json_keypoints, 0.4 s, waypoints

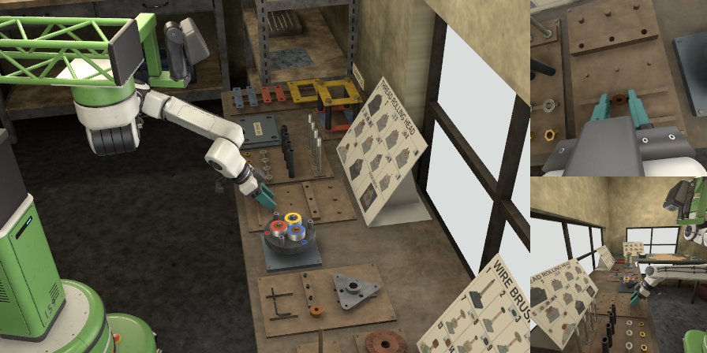R 643 272 832, 55 18 -82, 30 -95 -1, 35. Base. Camera 944 -1156 1962, -17 80 -58, 98 18 -5
{"arm": {"points": [577.0, 249.7, 929.5, 634.8, 297.9, 832.1, 651.2, 245.4, 831.3]}, "base": [0.0, 0.0, 0.000]}

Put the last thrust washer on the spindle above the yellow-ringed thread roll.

{"arm": {"points": [581.4, 250.3, 924.7, 638.6, 298.9, 827.2, 655.1, 246.4, 826.3]}, "base": [0.1, 0.0, 0.000]}
